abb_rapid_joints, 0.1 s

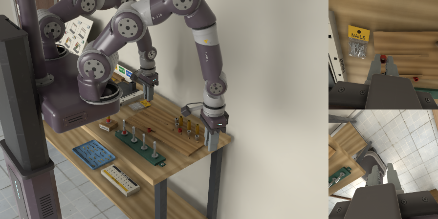R joints 42 39 10 116 0 15 -22, 319 -419 980, 0 1 -100, -34 -94 0, 20. L joints -3 65 19 80 -1 17 3, 481 169 837, 1 0 -100, -1 -100 0, 15. Torso joints 835. Base. Camera -435 -1180 1749, 51 69 -52, 80 -60 0
T_ROB_R: MoveAbsJ [41.8,39.2,10.5,115.6,0.5,15.0,-22.4], vmax, fine, tool0;
T_ROB_R: g_MoveTo 19.8;
T_ROB_L: MoveAbsJ [-2.8,64.6,18.7,79.7,-0.7,16.6,2.9], vmax, fine, tool0;
T_ROB_L: g_MoveTo 15.0;
Set_torso [834.5];
Set_base [0.0,0.0,0.0];

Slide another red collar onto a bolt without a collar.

T_ROB_L: MoveAbsJ [-8.5,57.9,22.6,88.1,-0.5,11.5,8.3], vmax, fine, tool0;
T_ROB_L: g_MoveTo 0.0;
Set_base [-0.2,0.2,0.0];
